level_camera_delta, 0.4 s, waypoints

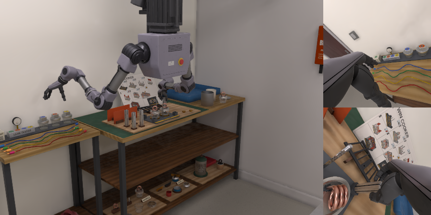R 22 757 2873, 27 91 30, -73 -1 69, 34, tips 15 22 125, 23 72 126, 5 71 125, -11 41 62, -27 38 57. L -696 570 2195, -7 99 10, 98 9 -18, 96, tips 15 12 123, 26 -105 124, 5 -106 125, -16 -106 122, -40 -102 103. Base. Camera 897, 0 28 96, 100 0 0

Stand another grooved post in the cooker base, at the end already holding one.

R500497500500500500501t500499500i500501500m500501500r500499504l500500502
